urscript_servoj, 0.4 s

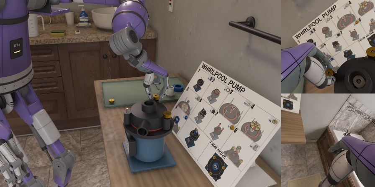R joints 16 27 25 130 36 -94 1, 391 -345 222, 0 0 -100, 100 0 0, 96, tips 15 -12 123, 21 106 124, 4 106 125, -13 107 122. L joints 110 27 -111 98 54 -89 125, 534 130 204, 0 0 -100, -68 -73 0, 17, tips 17 -30 124, 23 -62 125, 6 -62 125, -10 -40 63. Torso joints 470. Base. Camera 829 -571 596, -40 80 -45, 89 45 1
servoj([0.2850, 0.4757, 0.4296, 2.2737, 0.6312, -1.6434, 0.0140]) # right
rq_move(0) # right
set_thumb([0.015, -0.012, 0.123]) # right
set_index([0.021, 0.106, 0.124]) # right
set_middle([0.004, 0.106, 0.125]) # right
set_ring([-0.013, 0.107, 0.122]) # right
servoj([1.9252, 0.4707, -1.9345, 1.7126, 0.9476, -1.5615, 2.1885]) # left
rq_move(210) # left
set_thumb([0.017, -0.030, 0.124]) # left
set_index([0.023, -0.062, 0.125]) # left
set_middle([0.006, -0.062, 0.125]) # left
set_ring([-0.010, -0.040, 0.063]) # left
set_torso([0.470])
set_base([0.000, 0.000, 0.0000])

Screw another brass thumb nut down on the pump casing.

servoj([0.2861, 0.4761, 0.4283, 2.2743, 0.6300, -1.6444, 0.0149]) # right
servoj([2.0221, 0.7282, -2.0673, 1.8817, 0.7768, -0.9245, 1.4469]) # left
rq_move(249) # left
set_thumb([0.015, -0.048, 0.118]) # left
set_index([0.022, -0.056, 0.123]) # left
set_middle([0.005, -0.055, 0.122]) # left
set_ring([-0.010, -0.040, 0.059]) # left
set_base([0.000, 0.000, 0.0002])
